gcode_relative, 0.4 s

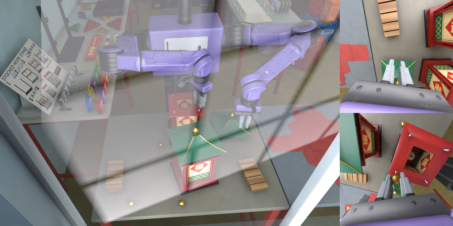R 361 40 242, 0 0 -100, -86 -51 0, 23. L 446 219 182, 0 0 -100, -18 -98 0, 16. Base. Camera 1175 -92 971, -72 0 -69, 4 100 -4

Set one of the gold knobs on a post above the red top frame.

T1 G91 G1 X0.3 Y1.6 Z-12.4 A0.0 B0.0 C0.0 S0.1
